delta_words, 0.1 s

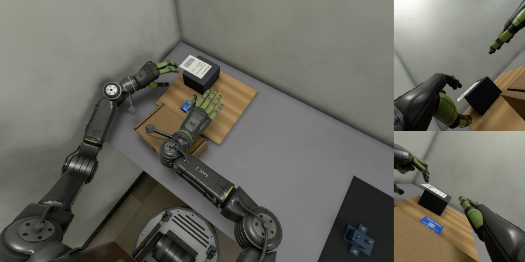R -24 639 327, 19 85 49, 52 -52 68, 29, tips 56 104 74, 27 144 97, 4 153 102, -17 145 97, -40 123 85. L -138 615 494, 68 60 41, -56 79 -22, 71, tips 15 -4 124, 24 -88 125, 6 -93 125, -10 -40 66, -21 -39 60. Base. Camera 710, -5 92 38, 100 5 0

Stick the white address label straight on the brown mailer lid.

R right 0 close 1t500500500i501500500m500499500r500500500l499501499 L right 13 down 4 away 39 tipnear 1 ccw 4 tipright 7 close 24t499487500i500513500m500512500r500500500l500500500 B500500500
